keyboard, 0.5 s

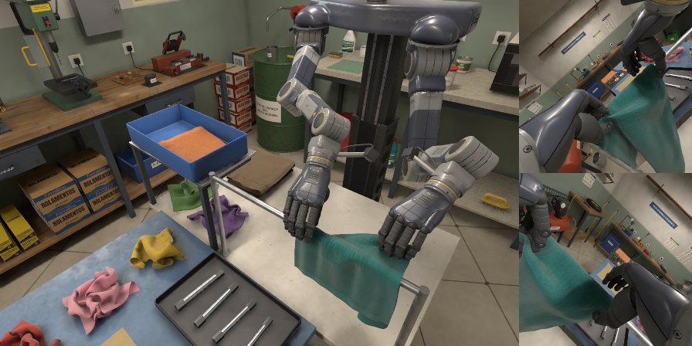R 91 508 485, -11 97 -21, -43 -24 -87, 54, tips 15 12 124, 21 81 125, 4 81 126, -12 82 121, -28 84 109. L 241 500 420, -31 93 -21, 78 37 51, 0, tips 17 -41 123, 21 -58 125, 4 -53 126, -12 -50 120, -28 -51 109. Base. Camera 845, -3 58 81, 100 5 0

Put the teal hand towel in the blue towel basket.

R> a1 f5 x1
